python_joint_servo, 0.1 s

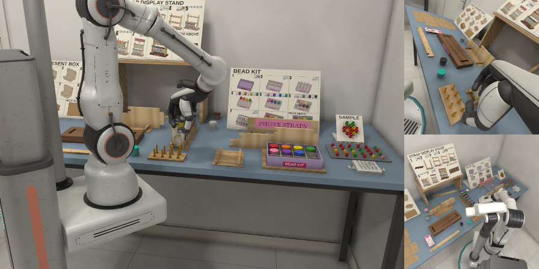R joints -1 -5 129 21 82 -128, 378 159 107, -15 8 -99, 6 100 7, 16, tips 25 40 155, 24 93 156, 9 62 105, -14 57 94, -30 55 84. Torso joints 401. Base. Camera -269 -929 543, 54 77 -34, 82 -57 1
arm.servo_j([-0.013, -0.096, 2.254, 0.374, 1.433, -2.236])
arm.gripper.move(0.016)
arm.move_thumb(0.025, 0.040, 0.155)
arm.move_index(0.024, 0.093, 0.156)
arm.move_middle(0.009, 0.062, 0.105)
arm.move_ring(-0.014, 0.057, 0.094)
arm.move_little(-0.030, 0.055, 0.084)
torso.move(0.401)
base.move(0.000, 0.000, 0.000)

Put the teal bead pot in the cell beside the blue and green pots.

arm.servo_j([-0.118, -0.151, 2.325, 0.400, 1.420, -2.144])
arm.gripper.move(0.017)
arm.move_thumb(0.025, 0.039, 0.155)
